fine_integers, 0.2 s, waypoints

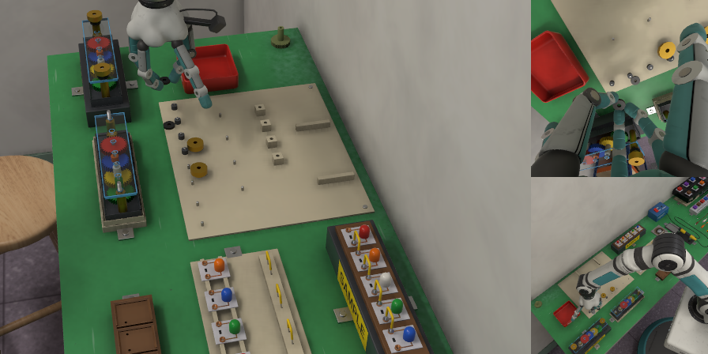R 561 172 76, 0 0 -100, -99 14 0, 16, tips 0 -16 147, 109 -35 133, 9 13 146, -10 12 147, -106 -35 135. Base. Camera 64 -922 904, 41 63 -66, 85 -53 1
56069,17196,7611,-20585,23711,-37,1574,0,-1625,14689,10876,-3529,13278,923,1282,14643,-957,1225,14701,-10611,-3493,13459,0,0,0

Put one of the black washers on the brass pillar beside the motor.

51909,16183,10581,-19188,24883,-36,34,0,-1283,14614,10626,-3434,13434,822,1082,14641,-755,975,14578,-10570,-3405,13525,-5,1,0
